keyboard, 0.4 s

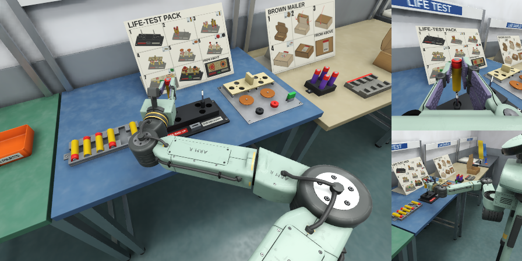R -109 361 519, 10 1 100, 100 0 -10, 21. Base. Camera 517, -4 74 67, 100 5 0

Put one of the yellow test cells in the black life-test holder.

> f44 w1 x4
